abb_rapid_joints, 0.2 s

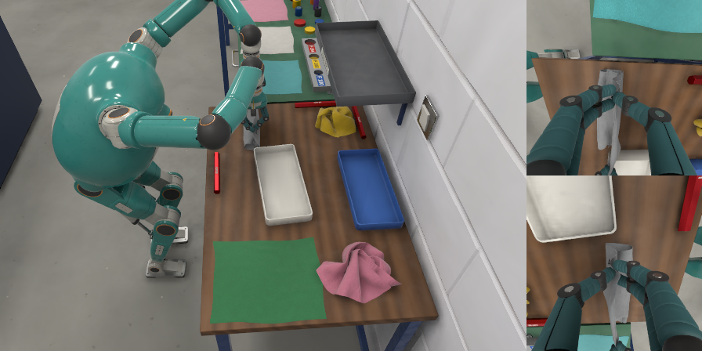R joints 127 60 -78 104 106 -91 -108, 484 -99 91, 0 0 -100, -100 -1 0, 0, tips 0 -7 144, 12 6 146, -12 6 146. L joints 145 60 -104 104 -63 77 66, 485 101 91, 0 0 -100, 100 0 0, 0, tips 0 7 144, 12 -6 146, -12 -6 146. Torso joints 367. Base. Camera 460 -1210 1045, 3 68 -74, 100 -6 -1
T_ROB_R: MoveAbsJ [126.8,59.6,-78.5,104.2,106.3,-91.3,-107.8], vmax, fine, tool0;
T_ROB_R: g_MoveTo 0.0;
T_ROB_R: Set_thumb [0.0,-7.1,144.2];
T_ROB_R: Set_index [11.5,6.4,145.7];
T_ROB_R: Set_middle [-11.5,6.2,145.8];
T_ROB_L: MoveAbsJ [144.9,59.6,-103.5,103.9,-63.0,77.0,66.3], vmax, fine, tool0;
T_ROB_L: g_MoveTo 0.0;
T_ROB_L: Set_thumb [0.0,6.7,143.6];
T_ROB_L: Set_index [11.5,-5.9,145.7];
T_ROB_L: Set_middle [-11.5,-6.1,145.6];
Set_torso [366.6];
Set_base [0.0,0.0,0.0];

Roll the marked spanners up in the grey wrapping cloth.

T_ROB_R: MoveAbsJ [126.4,60.5,-78.0,107.4,106.5,-90.9,-105.5], vmax, fine, tool0;
T_ROB_R: Set_thumb [0.0,-4.2,143.1];
T_ROB_R: Set_index [11.5,4.9,145.4];
T_ROB_R: Set_middle [-11.5,4.9,144.5];
T_ROB_L: MoveAbsJ [145.3,60.5,-103.4,107.1,-63.2,76.4,68.5], vmax, fine, tool0;
T_ROB_L: g_MoveTo 0.2;
T_ROB_L: Set_thumb [0.0,5.9,143.5];
T_ROB_L: Set_index [11.5,-4.7,145.3];
T_ROB_L: Set_middle [-11.5,-5.1,145.3];
